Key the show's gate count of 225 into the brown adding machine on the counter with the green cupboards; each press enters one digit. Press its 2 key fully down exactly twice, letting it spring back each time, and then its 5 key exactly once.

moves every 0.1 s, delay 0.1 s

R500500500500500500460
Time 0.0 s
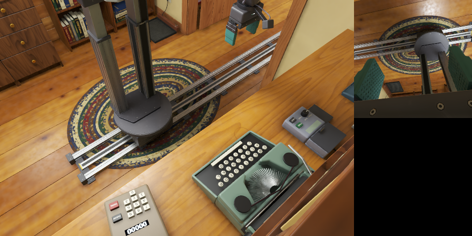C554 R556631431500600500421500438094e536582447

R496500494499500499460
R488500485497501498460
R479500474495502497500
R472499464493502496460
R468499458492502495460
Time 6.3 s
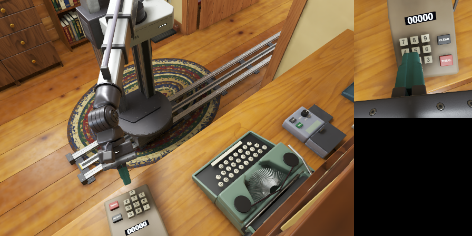C554 R465672316532565431409500458000e449641375

R500527500e500523499
R500526500e500524500
R500522500e499524501
R500517500e499520502
R500512500e500513501
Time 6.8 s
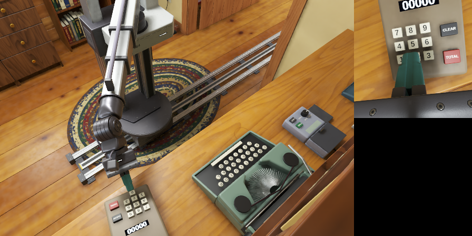C554 R465685316533563430409500458000e448655376

R500506500e500506500
hold
hold
R503498495499500500500
R505498489498501499500
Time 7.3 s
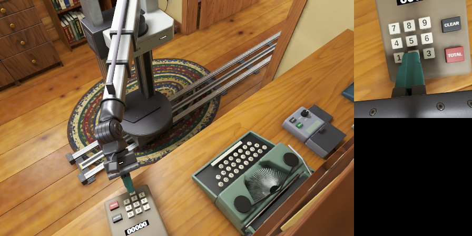C554 R465687316533563430409500458000e448657376

R506500487500501500500
R505503489502500501500
R504506493504500502500
R502509495506500503500
R501511496508500504500
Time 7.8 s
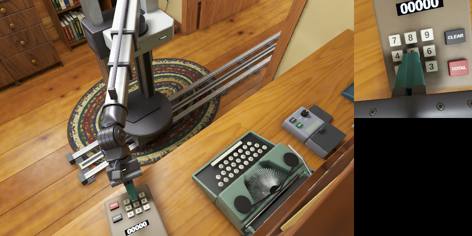C554 R468688311531565431409500458000e451657370

R501511496508500503500
R501507498505500502500
R501501500501500500500
R499492503494500497500
R498485505489500495500
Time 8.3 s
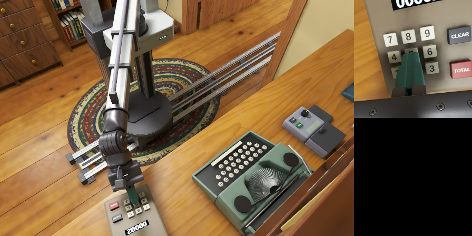C554 R468691310529571436409500458000e453657366

R497487505491500496500
hold
hold
hold
R501504498503500501500
R502509496506500503500
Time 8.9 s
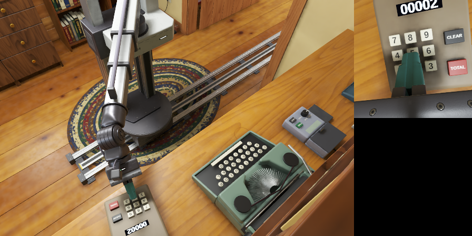C554 R467687312532563430409500458000e451657371

R502511495508500504500
R502510497508500504500
R501506498
R501501500500500500500
R499492503494500497500
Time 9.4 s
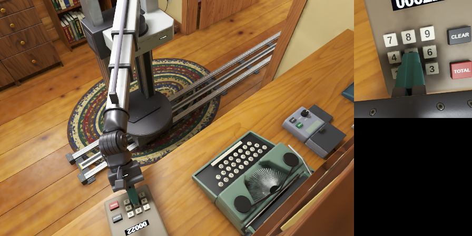C554 R468692310529572437409500458000e453657366

R498485504489500495500
R502483495488500495500
R507487484491500496500
R508497483498500499500
R504506491504500502500
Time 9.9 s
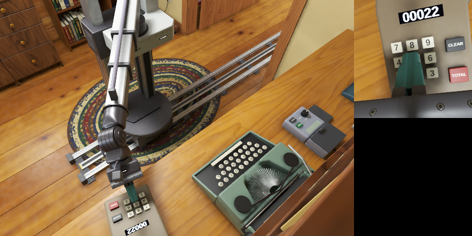C554 R469686308533561428409500458000e452657368

R502510496507500503500
R502510497507500503500
R501506498
R500501500500500500500
R499492502494500497500
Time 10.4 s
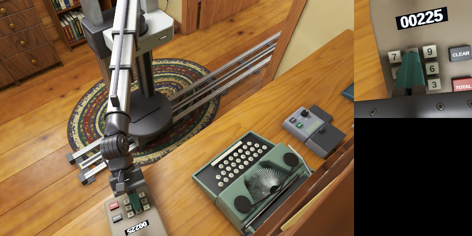C554 R471689305531568433409500458000e454657363

R497485506490500495540
R495483512489500495540
R493486516491500496540
R491490518493500497540
R491493517495500498540
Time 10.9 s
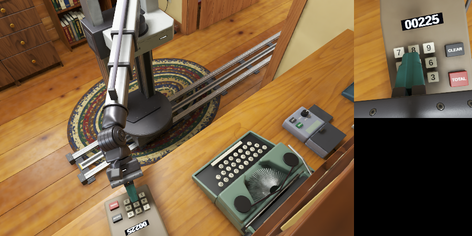C554 R469684309535556425409500458001e451657371

R495496511497500499540
R499498504499500499540
R500500500500500499540
R500500500500500500540
R500500500500500500540
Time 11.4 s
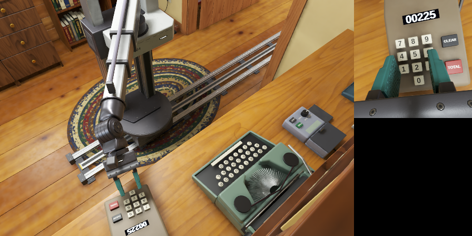C554 R467682314536552422409500458046e448657377

R500500500500500500539
hold
hold
hold
hold
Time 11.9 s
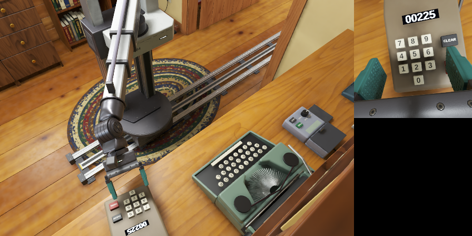C554 R466682314536552422409500458091e448657377

R500496500e501497500
R500489500e501490500
R500481500e501482500
R500474500e500477501
R500469500e500476502
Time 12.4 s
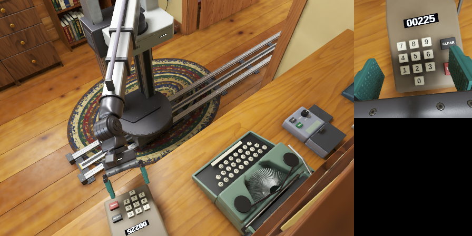C554 R466677314536552422409500458094e448650377

R500470500e500476502
R500473500e500477501
R500473500e500476500
R500472500e500476501
R500474500e500476500
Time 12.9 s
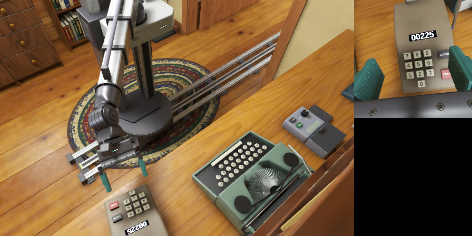C554 R466665314536550422409500458094e448640377

R500480500e501477498
R500489500
hold
hold
hold
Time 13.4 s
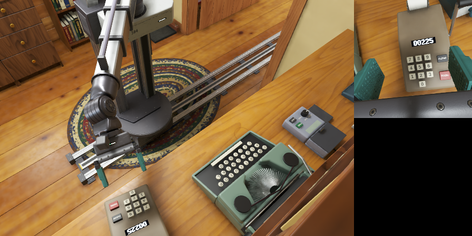C554 R466657314536552422409500458094e448632377

hold
hold
hold
hold
hold
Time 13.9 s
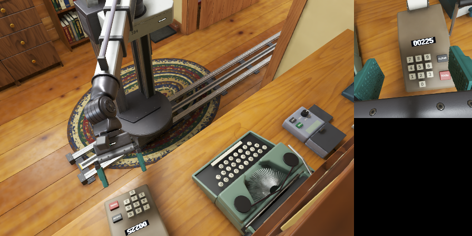C554 R466657314536552422409500458094e448632377

hold
hold
hold
hold
hold
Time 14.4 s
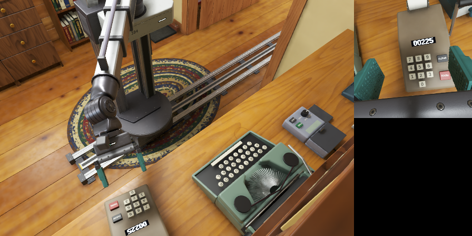C554 R466657314536552422409500458094e448632377

done
